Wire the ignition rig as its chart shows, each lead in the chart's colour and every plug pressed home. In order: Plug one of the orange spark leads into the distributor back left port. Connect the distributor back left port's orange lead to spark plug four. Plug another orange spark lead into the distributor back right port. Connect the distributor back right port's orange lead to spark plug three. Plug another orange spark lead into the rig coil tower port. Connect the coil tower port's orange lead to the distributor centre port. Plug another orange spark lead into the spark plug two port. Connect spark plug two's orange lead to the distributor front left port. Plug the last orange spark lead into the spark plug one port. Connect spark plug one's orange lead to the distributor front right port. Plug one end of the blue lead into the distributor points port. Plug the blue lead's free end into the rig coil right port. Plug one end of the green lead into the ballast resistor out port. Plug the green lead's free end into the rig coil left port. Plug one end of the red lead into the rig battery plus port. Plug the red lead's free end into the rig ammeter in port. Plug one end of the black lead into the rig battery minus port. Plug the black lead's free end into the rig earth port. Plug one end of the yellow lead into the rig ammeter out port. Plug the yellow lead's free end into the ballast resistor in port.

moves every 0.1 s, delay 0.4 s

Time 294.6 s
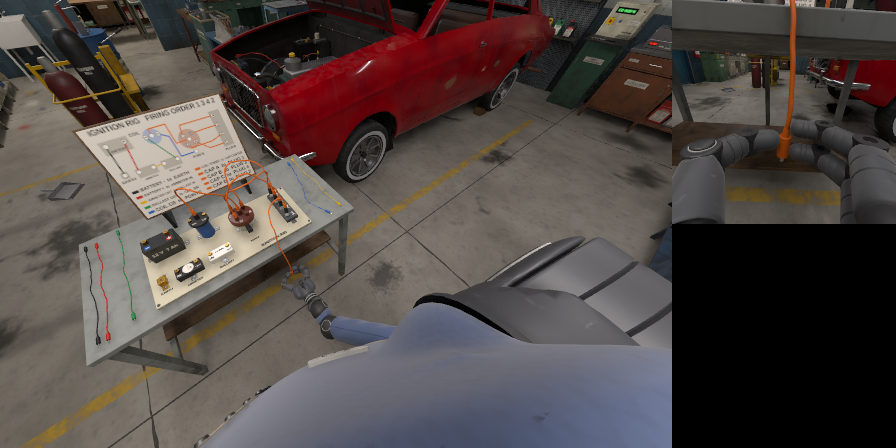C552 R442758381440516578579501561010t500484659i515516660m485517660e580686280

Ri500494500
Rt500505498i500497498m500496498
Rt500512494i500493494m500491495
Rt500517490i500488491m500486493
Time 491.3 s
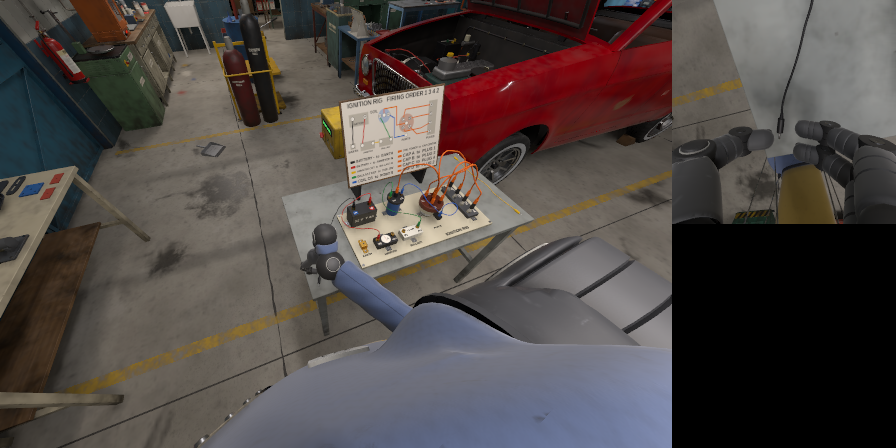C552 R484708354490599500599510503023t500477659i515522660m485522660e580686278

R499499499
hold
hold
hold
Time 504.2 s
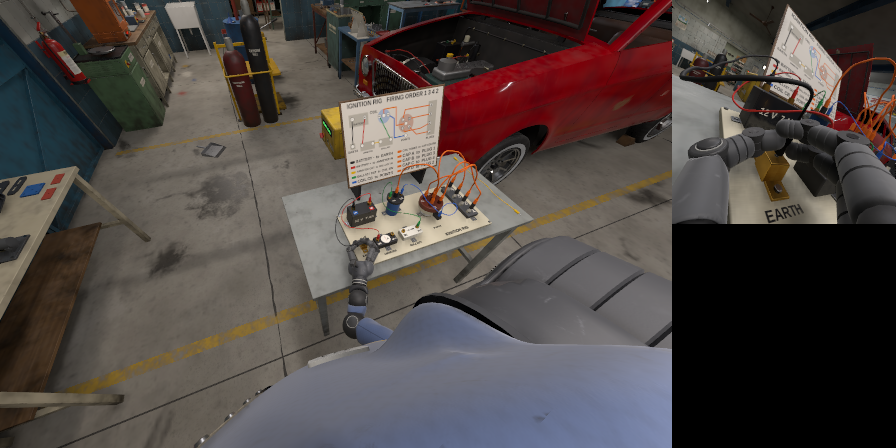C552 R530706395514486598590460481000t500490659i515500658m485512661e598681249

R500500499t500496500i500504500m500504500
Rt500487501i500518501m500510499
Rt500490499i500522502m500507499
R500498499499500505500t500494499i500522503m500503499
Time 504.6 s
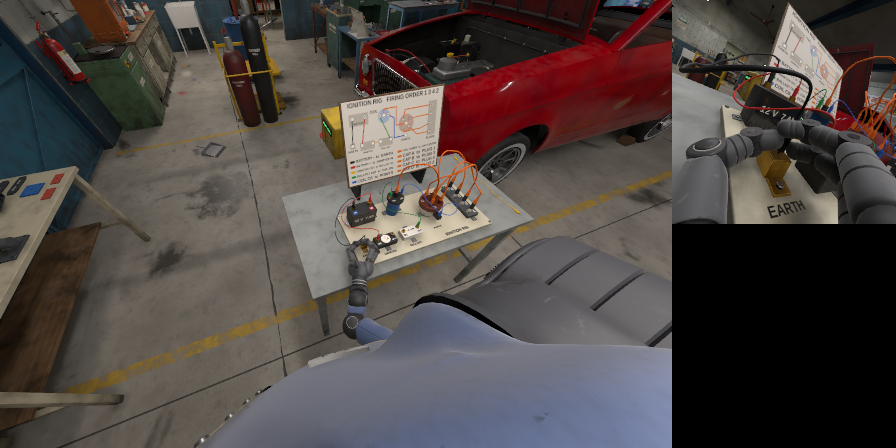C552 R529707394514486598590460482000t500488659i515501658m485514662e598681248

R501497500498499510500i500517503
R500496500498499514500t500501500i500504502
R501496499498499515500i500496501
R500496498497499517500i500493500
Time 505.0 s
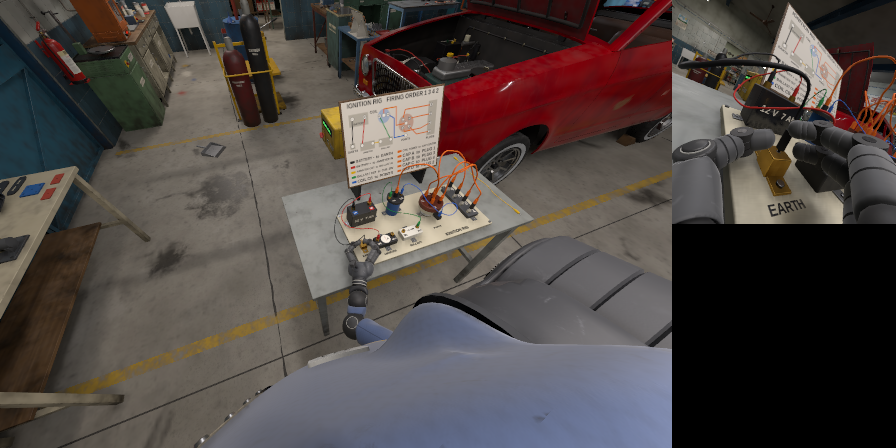C552 R529707394514486598590460481020t500477659i515517658m485522661e598681248

R501496499497499516500e505497495
R501496499497499516500e507497496
R501497499497498514500
R500497499498499509500
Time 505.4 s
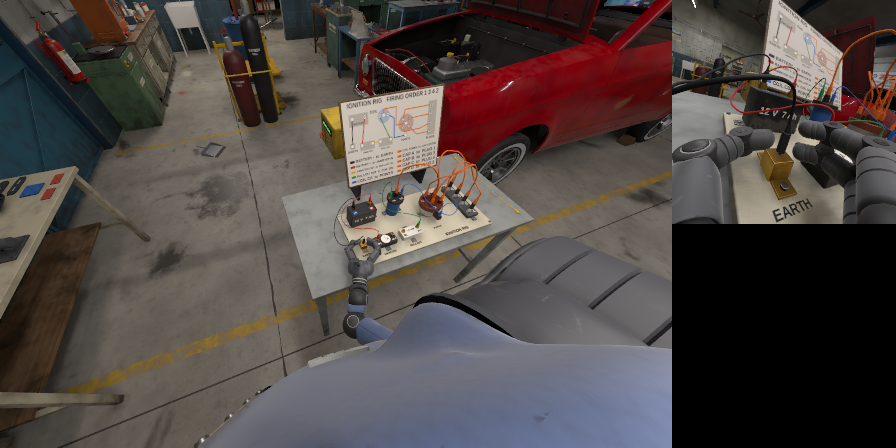C552 R530706394515492599596478484023t500478659i515524660m485521660e598681245

hold
hold
hold
Rt500504500i500495500m500495500
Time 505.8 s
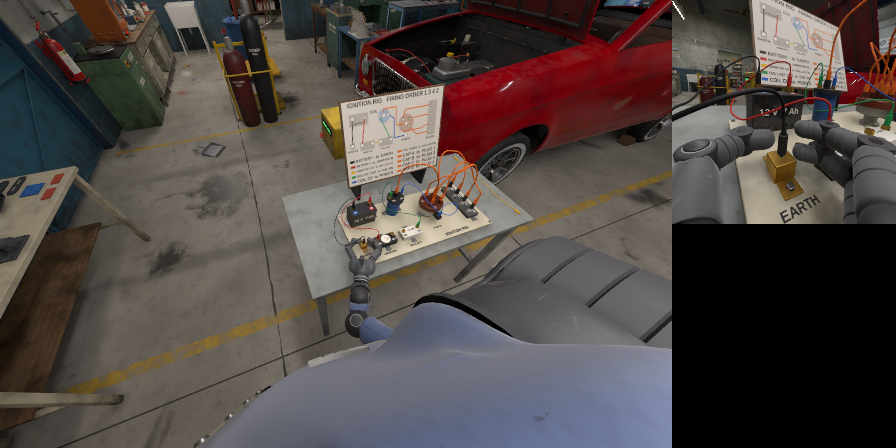C552 R530705394514500599599499486021t500478659i515521660m485521660e600679243

R500500499
Ri500495500m500495500
Rt500503500i500495500m500494500
Rt500503500i500495500m500495500
Rt500504500i500495500m500494500
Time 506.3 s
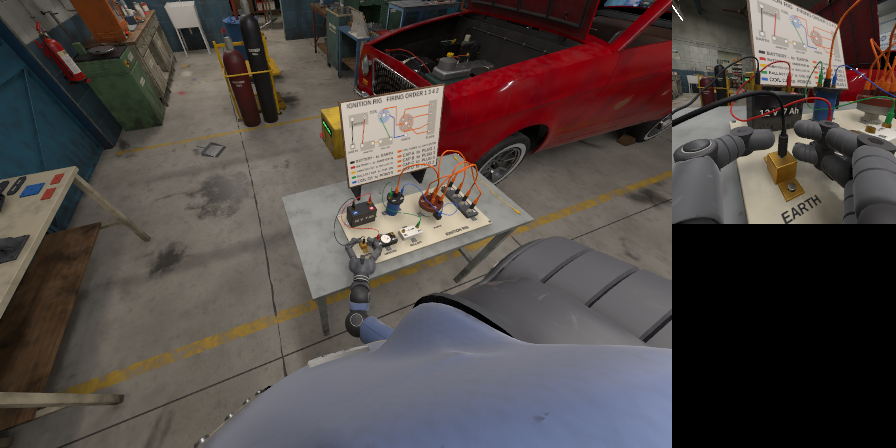C552 R530705394514501599599500486019t500479659i515520660m485520660e600679242

Rt500499499i500495500m500499499
Ri500495500m500500499
Rt500503498i500498499m500496498
Rt500511495i500495496m500491496
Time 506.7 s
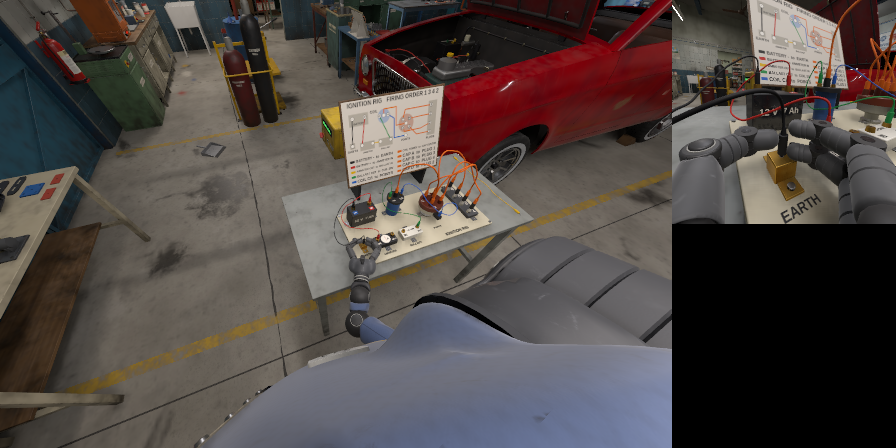C552 R530706394514500599599500486008t500483659i515514660m485514661e600679242

Rt500516491i500491493m500487493
Rt500517490i500489493m500486492
Rt500514492i500490495m500487493
Rt500513493i500491496m500488494
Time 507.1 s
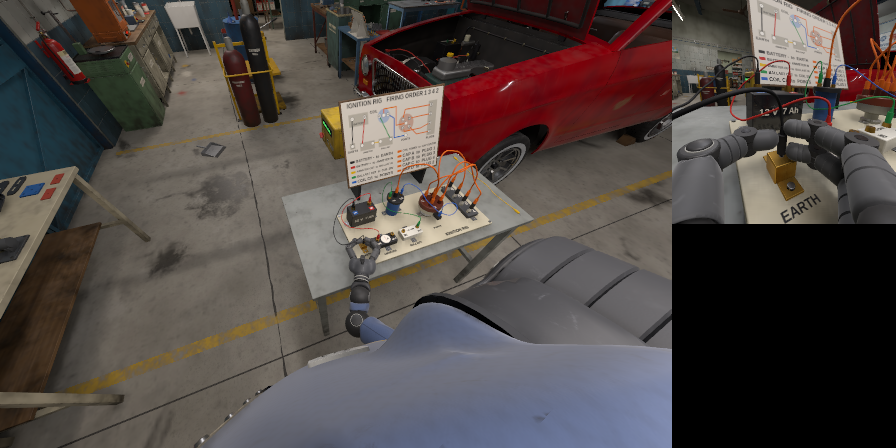C552 R530706394514500599599500486006t500482658i515509660m485513660e600679242

hold
Rt500510494i500492496m500489495
Rt500508495i500494497m500491496
R499499500t500506497i500496498m500493498
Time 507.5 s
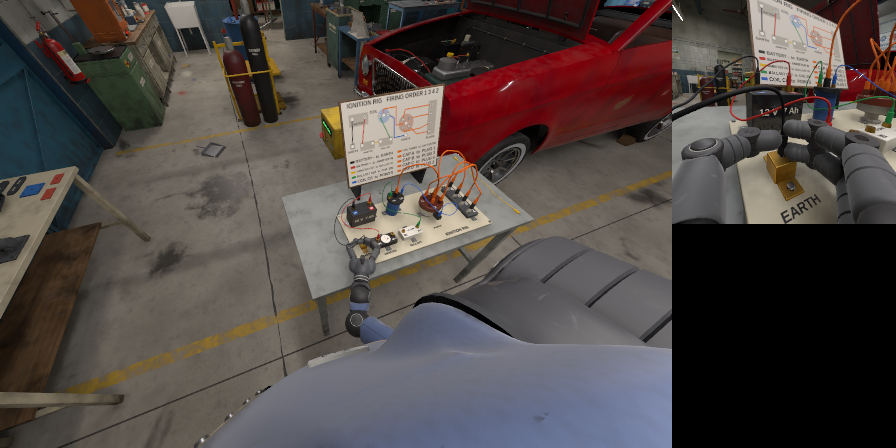C552 R530706394514500599599500486002t500486658i515509659m485512660e600679242

Rt500504498i500498499m500495498
hold
Rt500503498m500495498
hold
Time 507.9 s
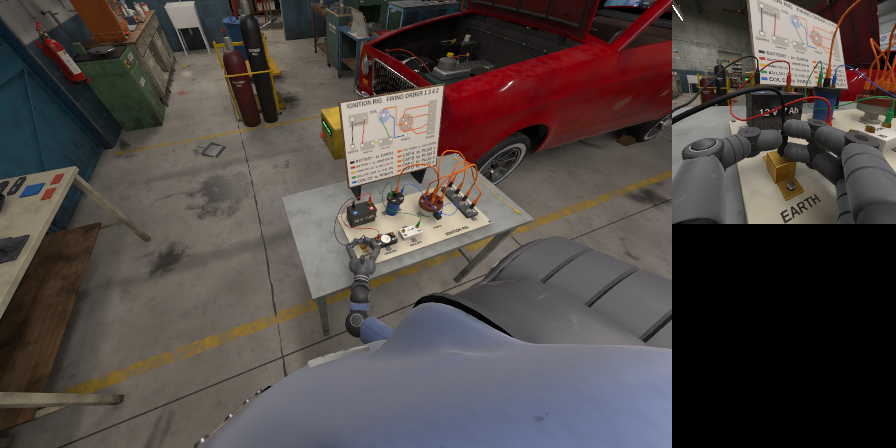C552 R530706394514500599599500486002t500486658i515509660m485511660e600679242

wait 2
R500502499
R500504498
R500506498
R499507499
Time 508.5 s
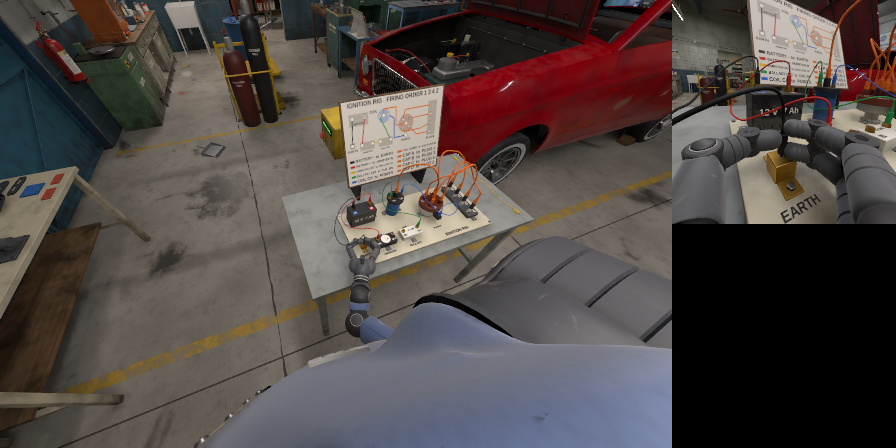C552 R530706394514501599599500486002t500486659i515509660m485512661e600679242

R499507499t500505498i500496498m500495498
R500509499
R500510499t500506497m500494497
hold
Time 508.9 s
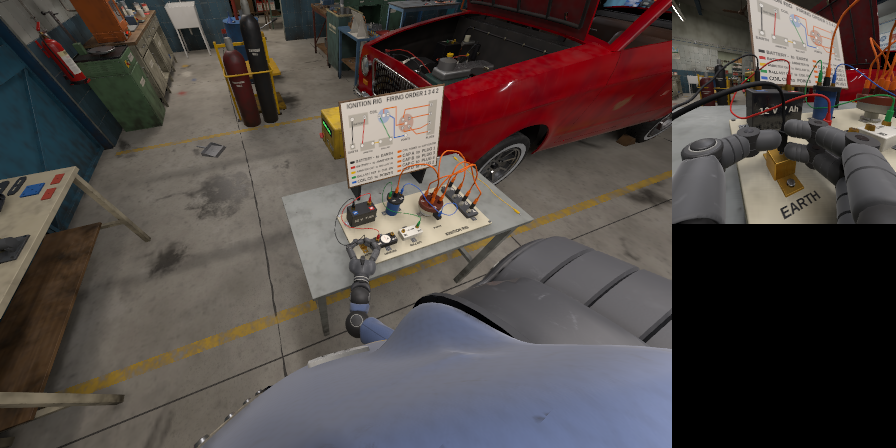C552 R531707394514500599599500486003t500485659i515510660m485511661e600679242

R499511499t500507496i500495497m500493497
hold
hold
Rt500508495i500493496m500492496
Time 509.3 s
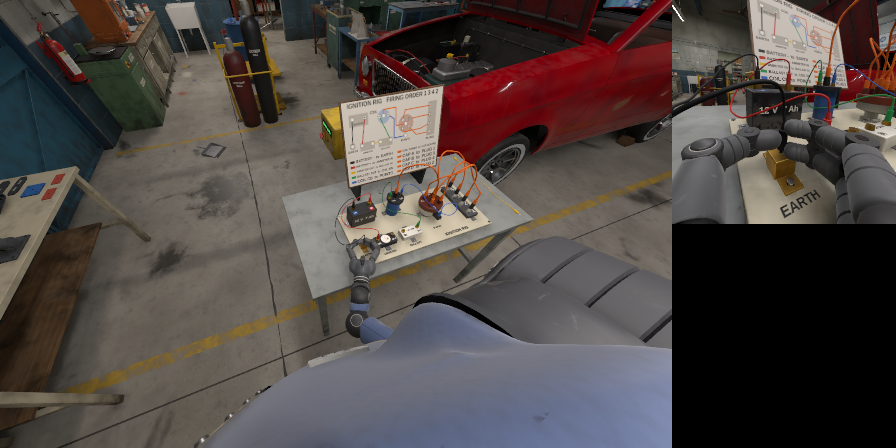C551 R531707395514500599599500486003t500485659i515510660m485511661e600680243

hold
Rt500509495m500491496
hold
Rt500510494i500492495m500491495
R499510499t500508496i500494497m500493497
R500505499t500503499i500498499m500497499
R500500498t500499500i500501500m500501500
R500499499t500498500i500502500m500502500
R500499499501499500500t500496500i500504500m500504500
R500497501501497500500t500495500i500505500m500505500
R501494503501495501500t500493500i500508500m500510500
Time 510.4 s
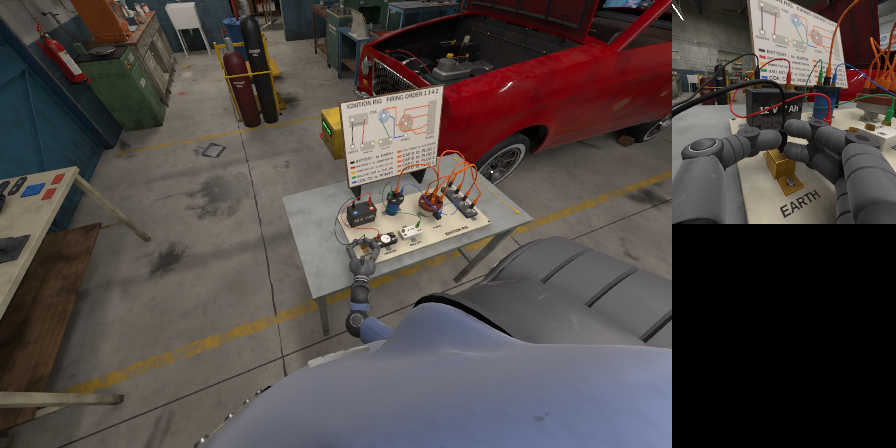C551 R531707395514501599599499486003t500485659i515510660m485511661e600679243

R501494503t500497500m500509500
Rm500504500
hold
Rm500499500
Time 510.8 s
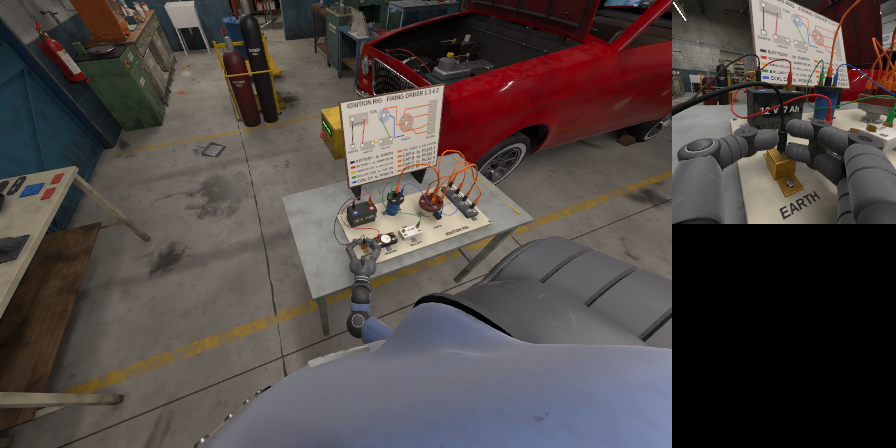C552 R531706394512501599599499488010t500481659i515513660m485514660e602679242

hold
hold
hold
Rt500505500i500494500m500495500
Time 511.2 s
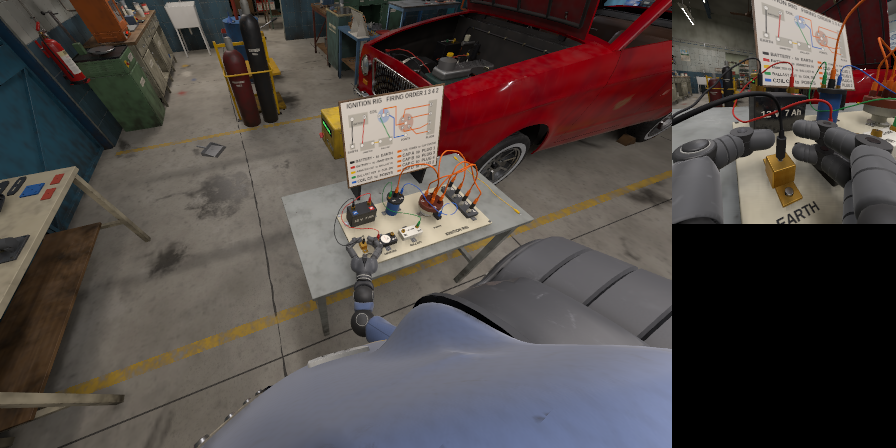C552 R531705395509500600600500491019t500478659i515519660m485521660e604678243

hold
Rt500505500m500495500
Rt500504500i500494500m500495500
Rt500498500i500494500m500495500
Rt500498499i500494499m500499499
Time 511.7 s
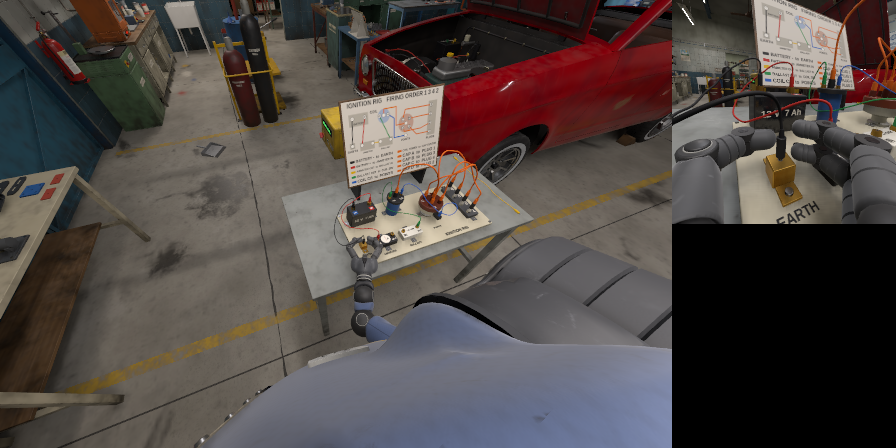C552 R531705395509500600600500491014t500481659i515517661m485518660e605677243

Rt500504497i500497498m500497498
Rt500512494i500494496m500492496
Rt500517491i500490493m500488494
Rt500517490i500488492m500487493
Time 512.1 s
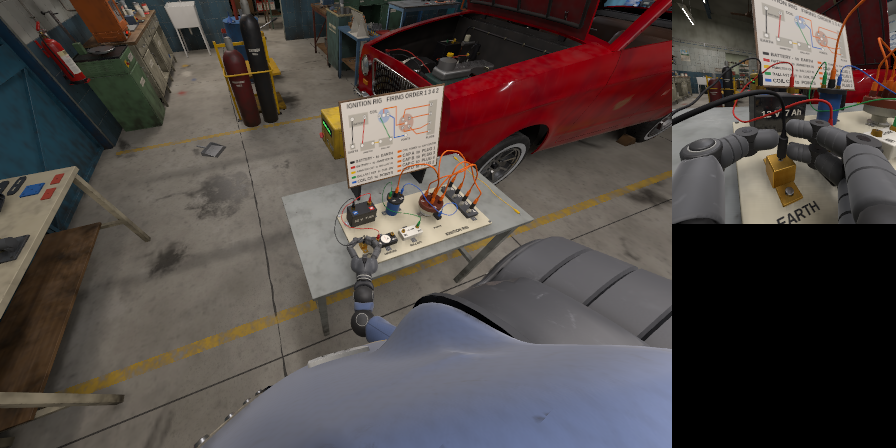C552 R531705395509500600600500491008t500482660i515510661m485513661e605678243

Rm500487493
Rt500516490
hold
hold
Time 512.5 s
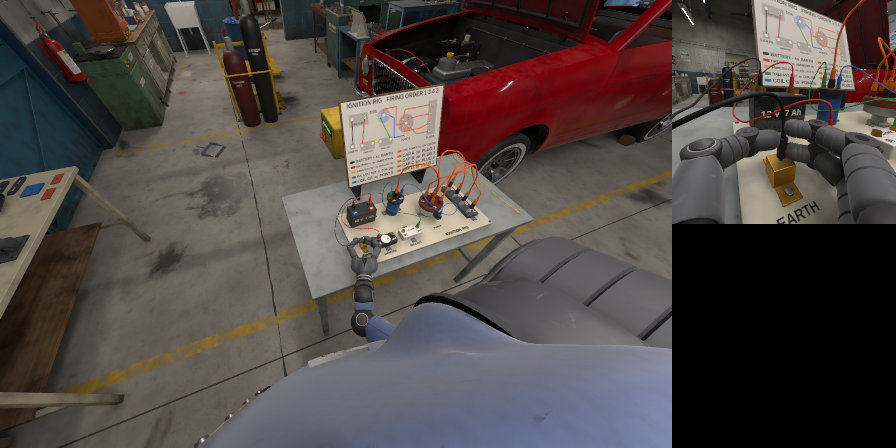C552 R531705395509500600600500491004t500485658i515509660m485512660e605678243

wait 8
R499502497
R499504495e503499501
R499506495
R499508497
R499509497
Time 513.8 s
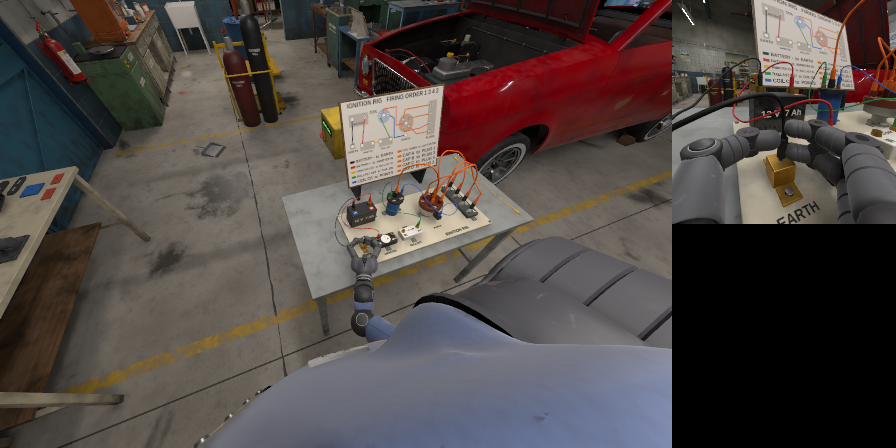C552 R531705395509500600600500491003t500485658i515509659m485512660e605678243

R499511497
R500510498
R499508499
R499509499
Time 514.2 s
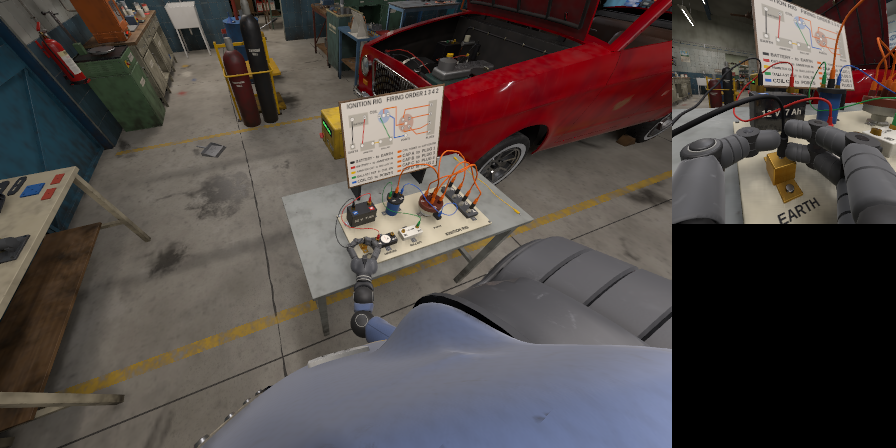C552 R531706395509500600600501491003t500485658i515509659m485512660e605678244

Rt500516491i500487493m500487493
hold
hold
hold
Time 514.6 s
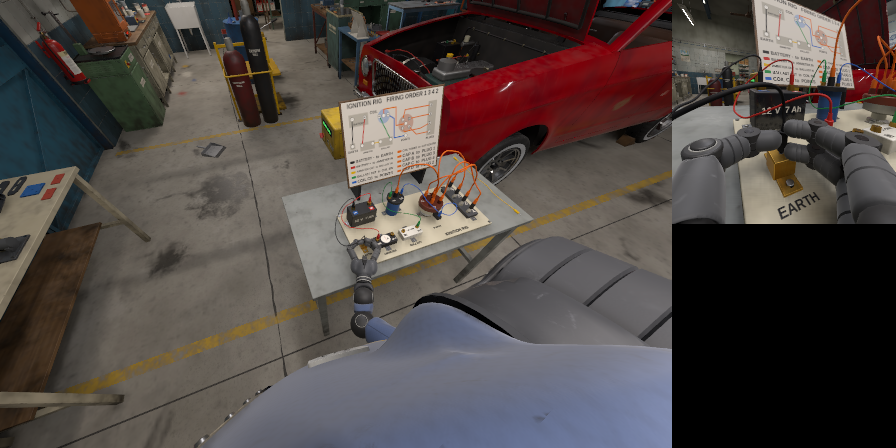C551 R531707395509500600600500491002t500486658i515509659m485511659e605678244

R500503499t500514491i500489493m500488493
R500499499t500506496i500497497m500496497
R500498499t500496499i500507499m500505499
R499498498t500493500i500511500m500508500
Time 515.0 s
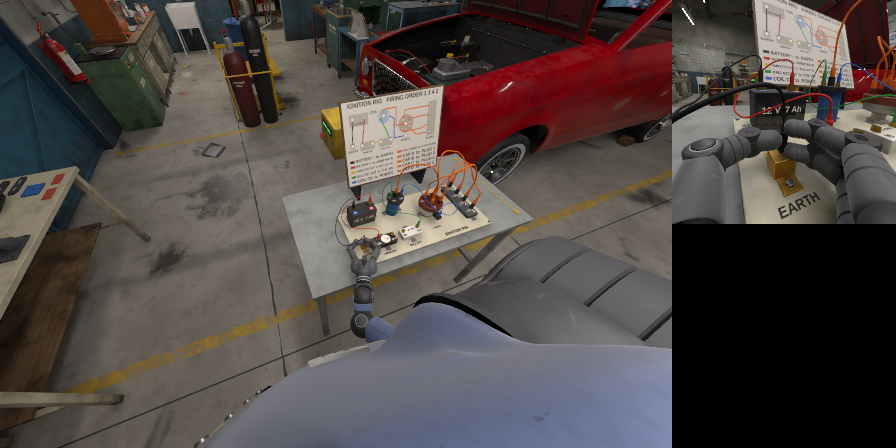C551 R531707395509500600600500491002t500486658i515509660m485511660e605678244

R499496497t500492501i500511501m500509501
R499495497i500506501m500509502
R499495498t500499500
Rm500501500
